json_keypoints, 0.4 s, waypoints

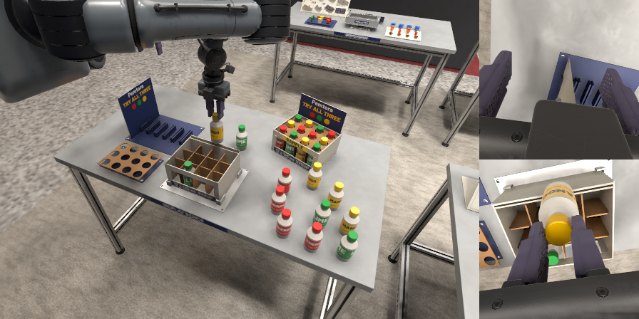R 427 -166 257, 1 0 -100, 26 -97 0, 27. L 576 392 285, 7 0 -100, 32 -95 2, 94. Base. Camera -164 -766 826, 56 46 -68, 64 -77 1
{"right": {"points": [426.3, -165.6, 377.3, 420.9, -143.1, 257.2, 433.1, -188.5, 257.4]}, "left": {"points": [568.2, 391.7, 404.5, 594.4, 338.1, 285.8, 557.6, 446.0, 283.7]}, "base": [0.0, 0.0, 0.000]}

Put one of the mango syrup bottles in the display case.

{"right": {"points": [316.0, -95.7, 356.8, 313.7, -86.0, 236.8, 318.9, -105.4, 236.8]}, "left": {"points": [568.3, 391.7, 404.4, 594.6, 338.2, 285.7, 557.8, 446.0, 283.7]}, "base": [0.1, 0.3, 0.000]}
